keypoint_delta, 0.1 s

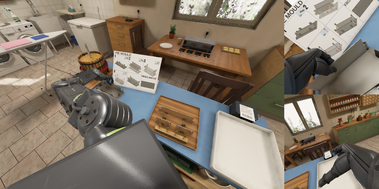R 529 290 11, -34 56 75, 91 0 42, 81, tips 13 -10 103, 18 89 104, 3 90 105, -11 90 102, -24 88 86. L -276 582 646, 2 100 5, -55 5 -83, 0, tips 13 -35 105, 20 -46 105, 5 -45 105, -8 -36 47, -18 -35 43. Base. Head 61 48. Camera 640, 0 75 67, 100 0 0

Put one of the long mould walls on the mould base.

R500500500 L500500500501500500501500500t500501500i500498500m500499500r500500500l500500500 B500500500 E500500
